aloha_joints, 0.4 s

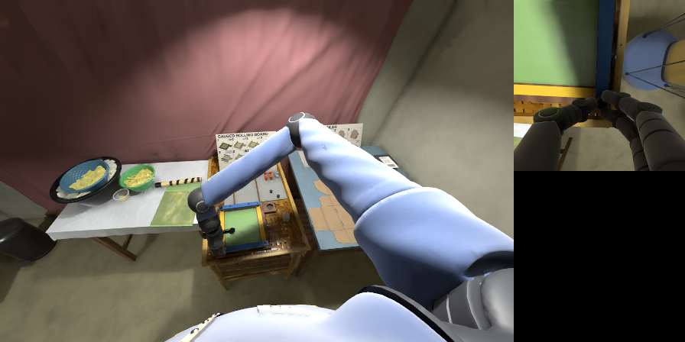R joints 80 5 -117 112 -68 -20 17, 474 111 87, 1 -1 -100, -100 2 -1, 5, tips 0 -15 176, 15 13 178, -15 12 177. Torso joints 872. Base. Camera 137 -15 935, 69 -11 -72, -16 -99 0
[1.390, 0.089, -2.036, 1.954, -1.194, -0.350, 0.288, 0.03, 0.000, -0.015, 0.176, 0.015, 0.013, 0.178, -0.015, 0.012, 0.177, 0.872, 0.000, 0.000, 0.000]

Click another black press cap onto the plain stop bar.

[1.364, 0.089, -2.051, 1.925, -1.176, -0.369, 0.260, 0.00, 0.000, -0.003, 0.171, 0.015, 0.003, 0.174, -0.015, 0.002, 0.174, 0.872, 0.000, 0.000, 0.000]
